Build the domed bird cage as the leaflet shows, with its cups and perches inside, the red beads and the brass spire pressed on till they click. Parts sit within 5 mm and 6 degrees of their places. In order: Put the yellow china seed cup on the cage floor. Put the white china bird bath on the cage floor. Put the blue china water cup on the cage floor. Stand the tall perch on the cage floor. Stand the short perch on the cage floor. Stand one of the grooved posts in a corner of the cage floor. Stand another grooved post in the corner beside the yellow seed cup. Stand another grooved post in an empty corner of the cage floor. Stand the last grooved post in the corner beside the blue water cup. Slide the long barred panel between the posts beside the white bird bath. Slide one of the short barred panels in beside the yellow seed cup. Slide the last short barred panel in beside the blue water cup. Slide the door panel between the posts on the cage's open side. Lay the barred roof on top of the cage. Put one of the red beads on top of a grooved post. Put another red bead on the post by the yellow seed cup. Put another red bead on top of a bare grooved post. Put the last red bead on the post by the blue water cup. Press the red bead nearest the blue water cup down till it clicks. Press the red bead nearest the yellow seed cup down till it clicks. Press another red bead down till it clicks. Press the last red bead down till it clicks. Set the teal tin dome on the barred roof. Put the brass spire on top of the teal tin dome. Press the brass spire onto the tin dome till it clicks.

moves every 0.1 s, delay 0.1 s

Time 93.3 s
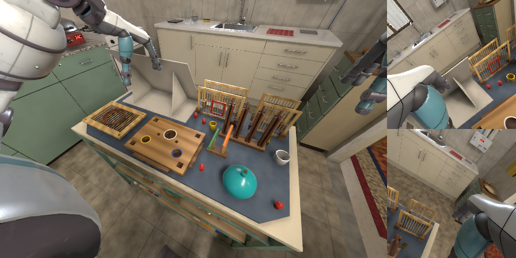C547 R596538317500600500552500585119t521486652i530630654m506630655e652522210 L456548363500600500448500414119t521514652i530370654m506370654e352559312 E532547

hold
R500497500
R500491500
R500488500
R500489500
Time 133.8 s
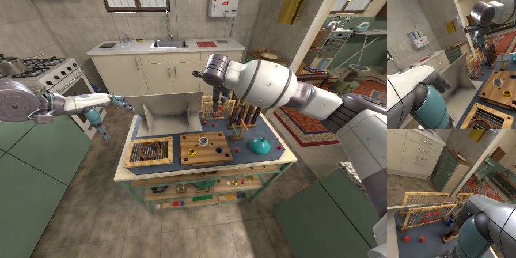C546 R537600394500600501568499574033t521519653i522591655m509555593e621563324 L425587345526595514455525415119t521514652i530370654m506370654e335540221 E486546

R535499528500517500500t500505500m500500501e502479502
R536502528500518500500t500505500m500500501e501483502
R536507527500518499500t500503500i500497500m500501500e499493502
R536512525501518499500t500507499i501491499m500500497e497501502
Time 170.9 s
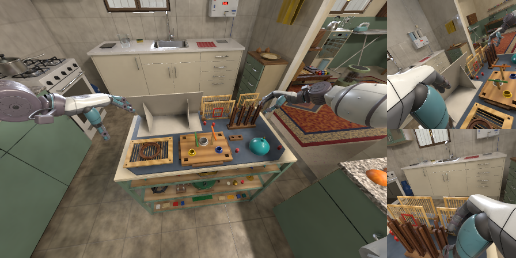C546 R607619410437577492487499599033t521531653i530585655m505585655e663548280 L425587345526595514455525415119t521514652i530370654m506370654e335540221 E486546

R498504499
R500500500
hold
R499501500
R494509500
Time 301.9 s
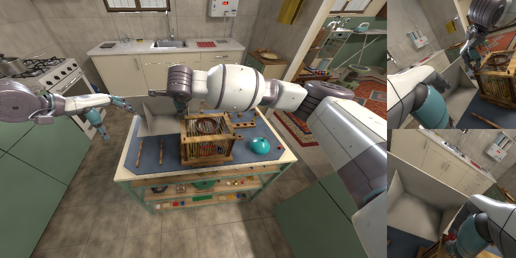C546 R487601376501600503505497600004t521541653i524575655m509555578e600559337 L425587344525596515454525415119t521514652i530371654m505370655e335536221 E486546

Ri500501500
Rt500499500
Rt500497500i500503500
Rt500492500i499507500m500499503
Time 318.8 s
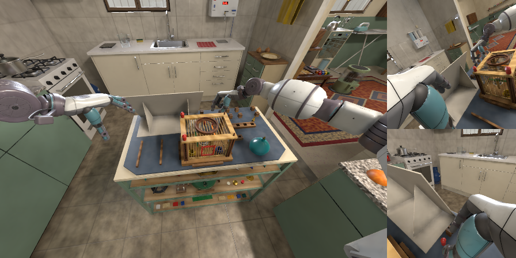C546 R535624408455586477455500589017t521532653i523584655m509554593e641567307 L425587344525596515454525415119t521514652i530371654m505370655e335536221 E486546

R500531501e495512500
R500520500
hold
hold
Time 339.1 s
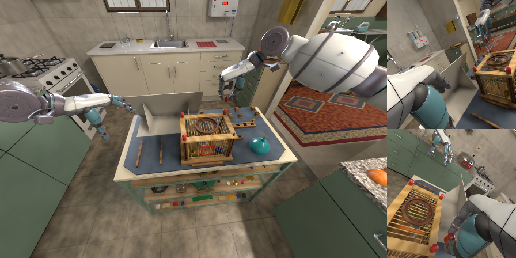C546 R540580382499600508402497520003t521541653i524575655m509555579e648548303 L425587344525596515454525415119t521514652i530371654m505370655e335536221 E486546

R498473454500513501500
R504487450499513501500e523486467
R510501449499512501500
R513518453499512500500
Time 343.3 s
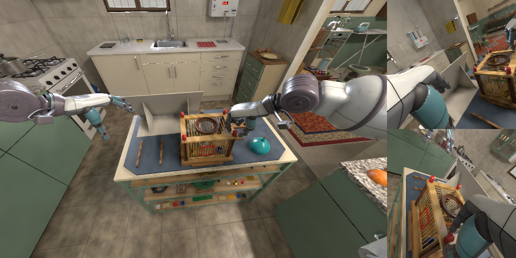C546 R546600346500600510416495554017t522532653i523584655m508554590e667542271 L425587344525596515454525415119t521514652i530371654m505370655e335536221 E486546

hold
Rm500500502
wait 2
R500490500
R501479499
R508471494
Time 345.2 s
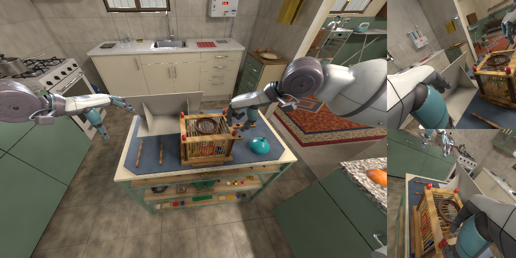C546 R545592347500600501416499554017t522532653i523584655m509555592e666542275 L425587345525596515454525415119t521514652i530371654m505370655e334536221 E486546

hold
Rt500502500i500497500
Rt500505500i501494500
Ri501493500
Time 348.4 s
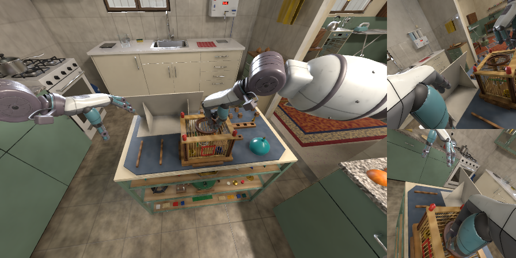C546 R518590344501600500416501554000t519548653i526562654m509554588e652548298 L425587344525596515454525415119t521514652i530371654m505370655e335536220 E486546

R448500493501500501500t503509497i501493497m500500496e459510542
R449500494t503500500i500502501m500500496e457509539
R459505495m500500501
R471509496t502502499i500504501m500500504
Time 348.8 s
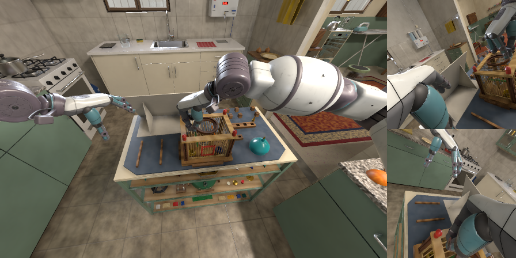C546 R496590341500600501416500554000t519546653i526561654m509554583e634552317 L425587344525596515454525415119t521514652i530371654m505370655e335536221 E486546

R486513498m500500505
R497514499t502503499i500502500m500500504
R501514500t502504499i500502500m500500501
R501513500m500500499
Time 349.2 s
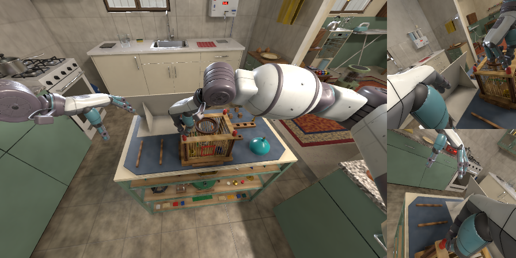C546 R490595341500600501416500555000t520546653i526560654m509554589e626556322 L425587344525596515454525415119t521514652i530371654m505370655e335536221 E486546

R500514500t502506498i501497498
R500517500
R501517501i500497499m500500499
Rt502507499
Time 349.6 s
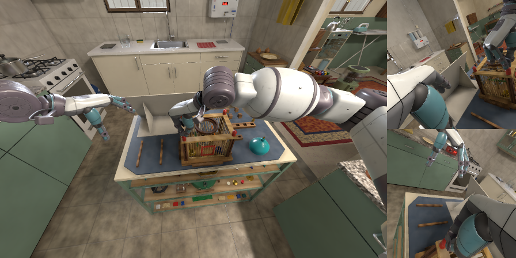C546 R490596341499600501416499555000t520545653i527558653m509554587e627558323 L425587345525596515454525415119t521514652i530371654m505370655e335536222 E486546

Rt502507499
Rt503508499i500497499m500500499
hold
R501515501
R501507501
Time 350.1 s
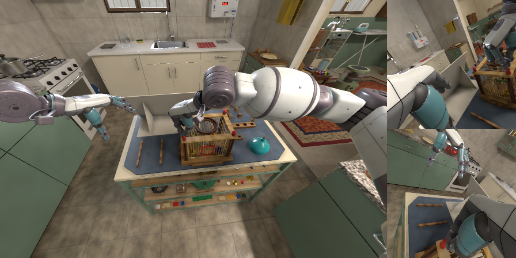C546 R490596341499600501416499554000t519547653i526559654m509554586e626558323 L425587345525596515454525415119t521514652i530371654m505370655e335536222 E486546

R501498501
R500488506e499490502
R498480513
R497483527t503504499i500501500m500500501
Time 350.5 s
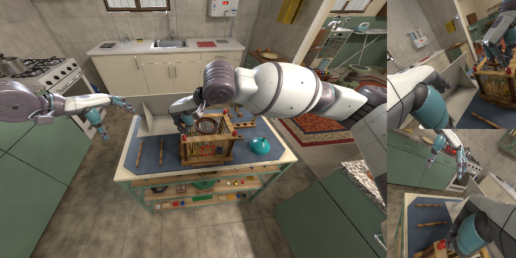C546 R490593342500600501416500555000t519547653i526559653m509554586e626556322 L425587344525596515454525415119t521514652i530371654m505370655e335536220 E486546

R495494540m500500502
R494500549t503506499
R494501550t503507498i500499499e487499509
R495501549t503508498m500500499e487497509
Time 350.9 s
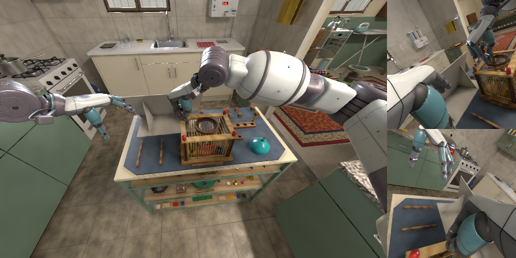C546 R487590360500600500416500554000t519546653i526560654m509554588e622555326 L425587344525596515454525415119t521514652i530371654m505370655e335536221 E486546

R495501544e486499509
R496505532t503504499i499502501m500500498
R498511520t503503499i500504501m500500501
R499514509m500500502
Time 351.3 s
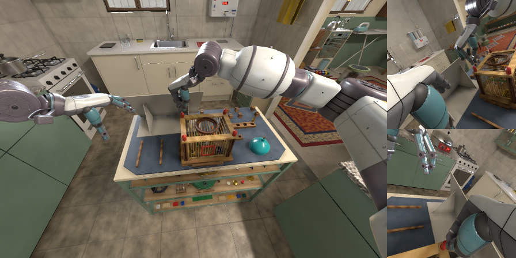C546 R486591376500600500416500554000t518546653i526561654m509554586e616554329 L425587344525596515454525415119t521514652i530371654m505370655e335536221 E486546

R500513503
R500512499
R501512499
R501514499t502506499i501497499m500500499
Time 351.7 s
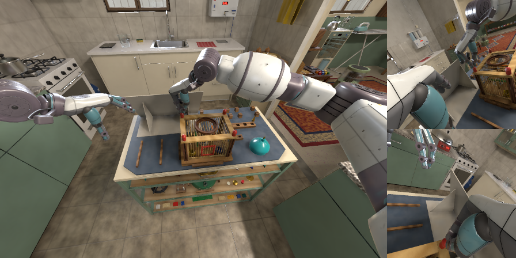C546 R485596378500600501416499554000t519547653i526560654m509554588e616557329 L425586344525596515454525415119t521514652i530371654m505370655e335536221 E486546

R500517500
R500518501i500496499m500500498
hold
Rt503507498
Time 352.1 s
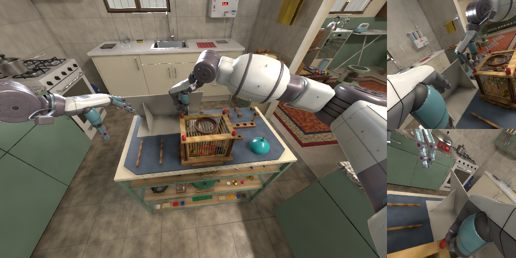C546 R485596378499600501416499555000t519547653i526560654m509554587e616558330 L425587345525596515454525415119t521514652i530371654m505370655e334536222 E486546

hold
R501515500
R501506500
R502496501
R508487502e508490497
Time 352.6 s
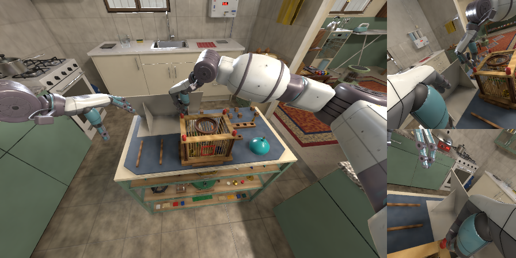C546 R485596378500600501416499554000t519547653i526560654m509554586e616558330 L425587345525596515454525415119t521514652i530371654m505370655e335536221 E486546

R518479502i501494498
R533484502t503508499i500497499m500500499
R546494504t503508498i500496498
R552500506t503507499i500497499m500500499
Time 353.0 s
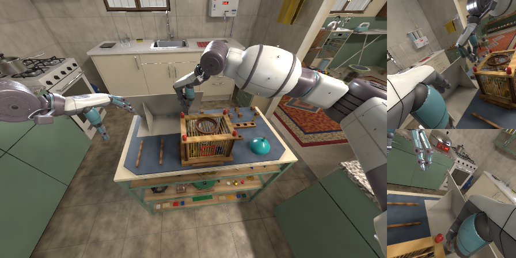C546 R493590378500600501416499554000t518547653i526561654m509554586e622554326 L425587344525596515455525415119t521514652i530371654m505370655e335536221 E486546

R553501507t503505499i500499500m500500501e536493472
R552501507i500499500
R552500506t503504499i500499500m500500502
R552500505t503503499i500501500
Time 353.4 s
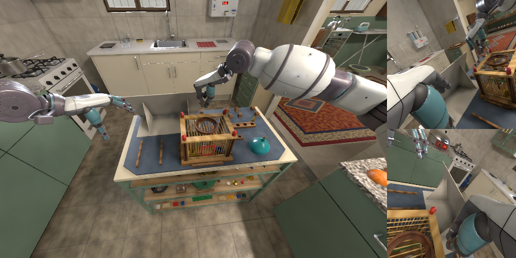C546 R516590381500600501416499554000t518547653i525562654m509554586e637552314 L425587344525596515454525415119t521514652i530371654m505370655e335536220 E486546

R550501506m500500502
R540505505t503501499m500500502
R528510504m500500502e514495484
R514513502t503503499e507499491
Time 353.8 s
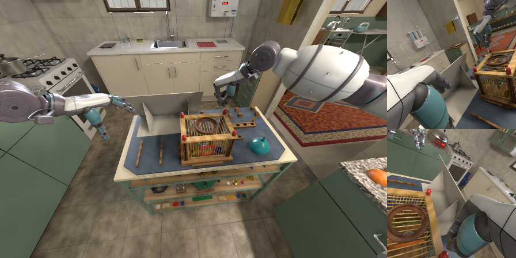C546 R536590384500600501416499554000t518546653i526561654m509554589e648551302 L425587344525596515454525415119t521514652i530371654m505370655e334536221 E486546

R504514501t503505499i500501500m500500499e502502497
R500514500m500500498
R500514500i500502500m500500497
R500514500t502505499i501498499
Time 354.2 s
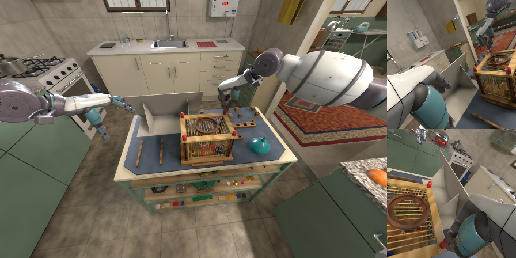C546 R540595384500600501416499554000t519547653i526559653m509554588e651550300 L425587344525596515455525415119t521514652i530371654m505370655e335536221 E486546

R500517500t502506499i500497499
R500517500i500497499
Ri500498499
R501517501t503507499i500496499
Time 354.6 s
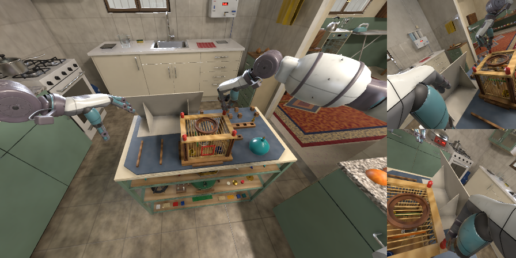C546 R540596385500600502416499554000t519547653i526559653m509554586e651551301 L425587345525596515455525415119t521514652i530371654m505370655e335536222 E486546

hold
R501516501
R501510501
R500503501
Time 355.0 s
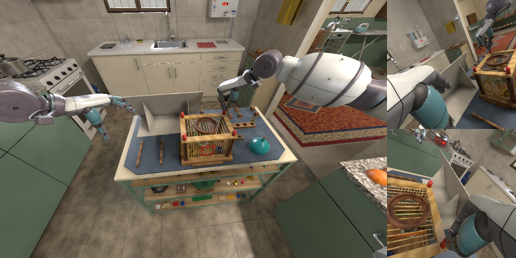C546 R540596385500600502416499554000t519548653i526560654m509554586e651551301 L425587345525596515455525415119t521514652i530371654m505370655e335536222 E486546

R500494501
R500485501i501495498
R499481500i500498499
R499484499t503507498i500497499m500500499
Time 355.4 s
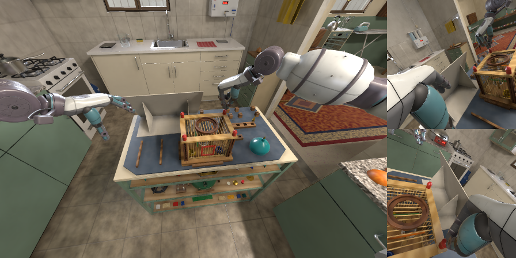C546 R540593384500600501416500554000t519548653i526560654m509554586e650550300 L425587344525596515454525415119t521514652i530371654m505370655e335536220 E486546

R500492500t504508497i501495498m500500498
Rt504509497i501493498m500500497
Rt504510497i501492497
Rt504511497i501491497m500501498
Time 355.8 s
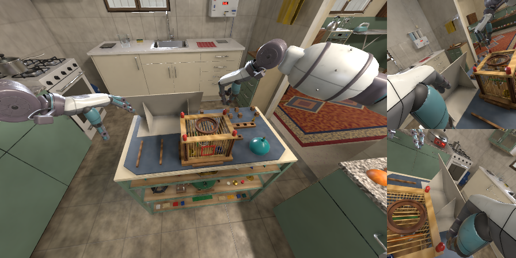C546 R540589384500600501416500554000t518548653i526562654m509554584e650549301 L425587344525596515454525415119t521514652i530371654m505370655e335536221 E486546

R500498499m500501498
R501489499500501500500t504504498i501500499m500500501
R505480498500502500500t503492500i498517503m500499506
R517477492500507500500t503484500i498524501m500500508
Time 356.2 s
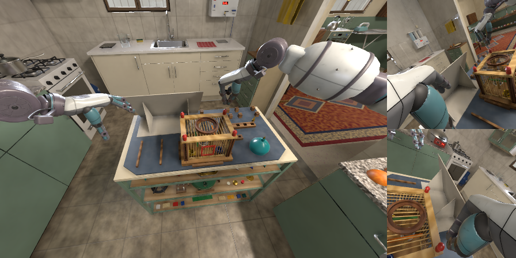C546 R540587384500600501416500555000t518547653i526561654m509555583e650549301 L425587344525596515454525415119t521514652i530371654m505370655e335536221 E486546

R530481486500513500500t502485501i497521501m500500507
R538490482500516500500i499513498m500500505
R540501481500518500500i499506499
R538511482500518500500
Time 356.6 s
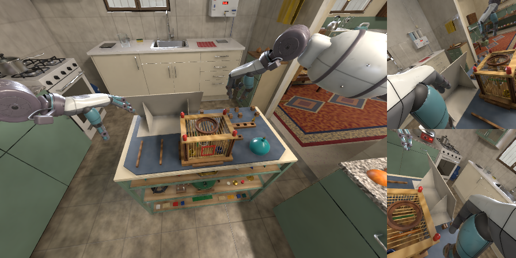C546 R551579379500600501427499568016t521532653i523583655m509554592e658545290 L425587344525596515454525415119t521514652i530371654m505370655e335536221 E486546

R535515483499518500500
R534517484499518500500
R533519485500517500500
R532521485500517500500t501501500
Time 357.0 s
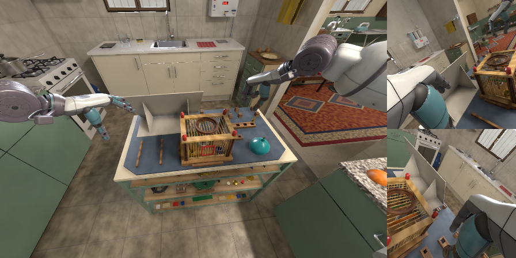C546 R567584372500600501448499585019t521531654i523586655m509554593e667541273 L425587344525596515455525415119t521514652i530371654m505370655e335536220 E486546

R531522486500518499500
R530525488500518499500
R529527490500517500500
R529531491500518500500
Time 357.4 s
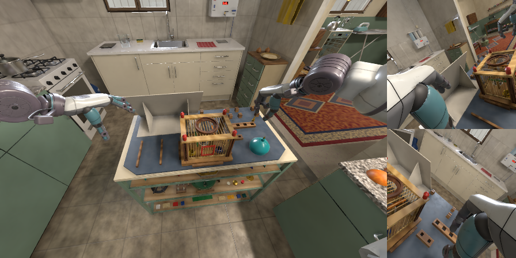C546 R581594366500600501472499596018t521532653i523586655m509554593e671537260 L425587344525596515455525415119t521514652i530371654m505370655e335536221 E486546

R527535491500518499500
R523539493500516499500e502501493
R517541495500514500500e501505499
R510534498500508500500
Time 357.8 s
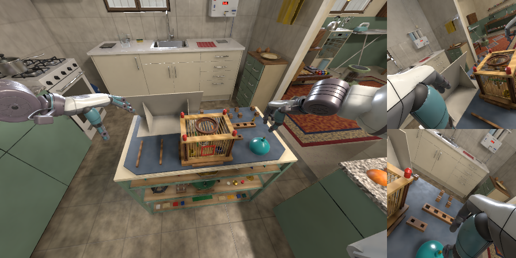C546 R592609362500600501498499600018t522532653i523586655m509554593e673535253 L425586344525596515455525415119t521514652i530371654m505370655e335536221 E486546

R504524499500503499500
R500514499
R499504500
hold
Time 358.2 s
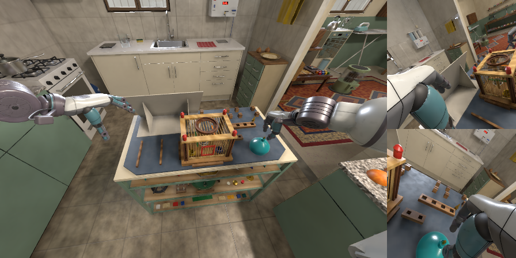C546 R595620361501600501506499600018t522532653i523586655m509554593e673536254 L425587344525596515454525415119t521514652i530371654m505370655e335536221 E486546

hold
R500510500
R500521500500499500500
R500524500
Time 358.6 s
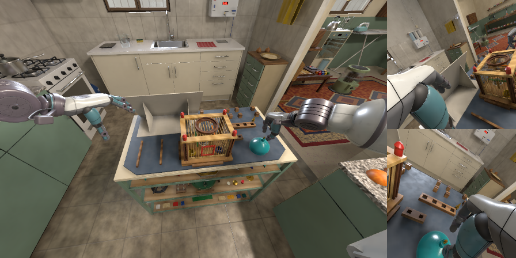C546 R595623362501600501505499600018t522532653i523586655m509554593e673537255 L425587344525596515454525415119t521514652i530371654m505370655e335536221 E486546

R501521500
R500512500
R500504499
hold
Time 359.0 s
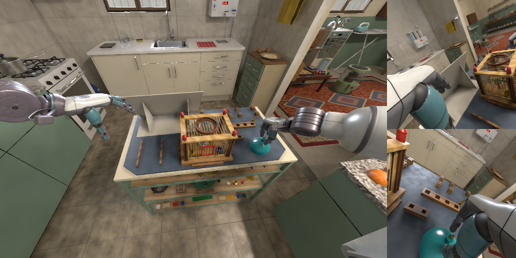C546 R595630361501600501505499600018t522532653i523586655m509554593e672538257 L425587344525596515454525415119t521514652i530371654m505370655e335536221 E486546

R500500500
Rt500502500i500499500
Rt500506500i500496500
Ri500496500
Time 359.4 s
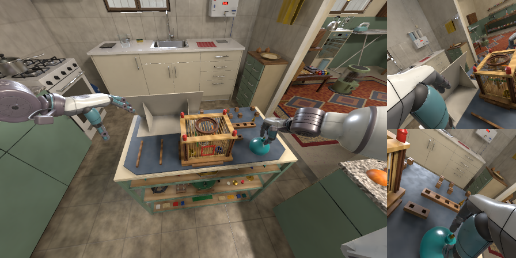C546 R595630361501600501505499600016t522533653i523585655m509554593e672538257 L425587344525596515454525415119t521514652i530371654m505370655e335536221 E486546

Rt500505500i500496500
Rt500505500i501496500
Rt500505500i501496500
Rt499505500i500496500
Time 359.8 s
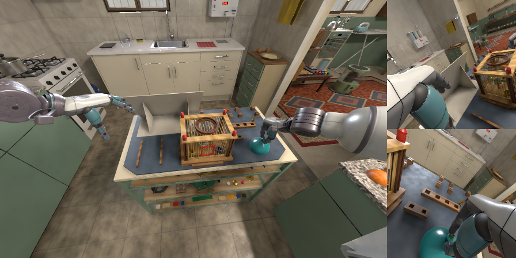C546 R595630361501600501505499600007t522540654i524580655m509554593e672538257 L425587344525596515454525415119t521514652i530371654m505370655e335536221 E486546

Rt500505499i500496500
Rt500501500i499500500
Rt501505499i501496499m500500499
Rt501509497i502491497m500499496
Rt501512496i502488496
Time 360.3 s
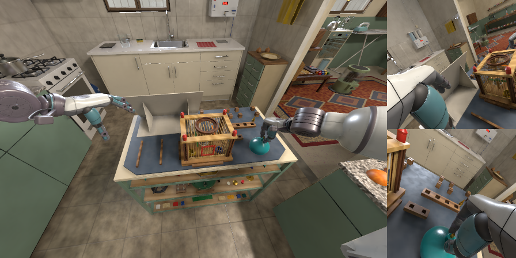C546 R595630361501600501505499600003t522543654i524577655m509554592e672538257 L425587344525596515454525415119t521514652i530371654m505370655e335536221 E486546

R500499500m500500496
R500493500t501512497i501489497m500500496
R500487500m500500496
R500485500m500500496
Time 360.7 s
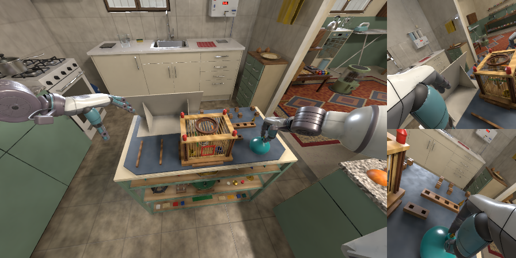C546 R595628361501600501505499600001t521543653i524576655m509554587e672538257 L425587344525596515454525415119t521514652i530371654m505370655e335536221 E486546

R500487500
R500492500i502488497m500500496
hold
R500499500m500500497
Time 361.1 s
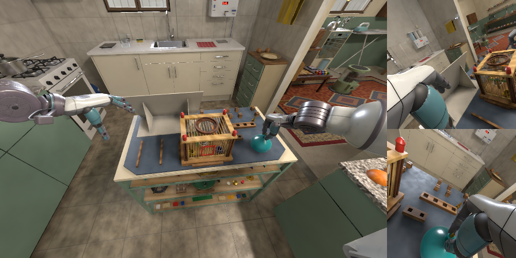C546 R595624361501600501505499600001t521544653i524577655m509554582e672537256 L425587344525596515454525415119t521514652i530371654m505370655e335536221 E486546

Rm500501498
R500498500
R498489500m500502498
R496477500
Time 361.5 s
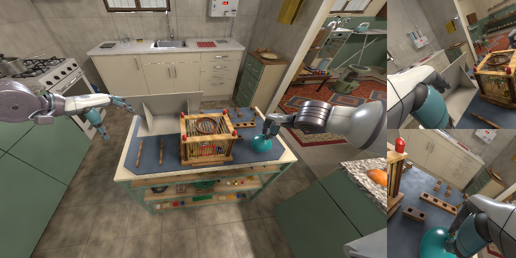C546 R595623361501600501505499600002t521544653i524577655m509555580e672537255 L425587344525596515454525415119t521514652i530371654m505370655e335536221 E486546

R490465500
R483457501
R475455502
R469457503
